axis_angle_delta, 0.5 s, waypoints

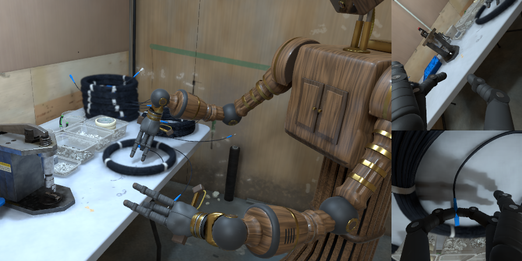R 574 -494 778, 24 -12 -96, 53 85 3, 0, tips 0 -11 129, 23 77 145, 0 7 130, -23 84 143. L 718 50 855, 47 -85 -24, -63 -13 -77, 39, tips 0 30 144, 23 -101 131, 0 -28 146, -23 -100 131. Camera 964 752 1381, -42 -83 -36, -90 42 7

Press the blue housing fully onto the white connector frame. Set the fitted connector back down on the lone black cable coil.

right position: -0.5 0.5 -2.1; rotation: 0.47 0.85 -0.24 16.2; gripper: 0.0; thumb: 0.0 0.6 -0.3; index: 0.0 0.0 0.0; middle: 0.0 -1.2 -0.9; ring: 0.0 0.5 -0.3
left position: 0.0 0.0 0.0; rotation: -0.14 0.07 0.99 0.1; gripper: 3.9; thumb: 0.0 -0.1 0.0; index: 0.0 -0.3 -0.3; middle: 0.0 0.0 0.0; ring: 0.0 -0.3 -0.3
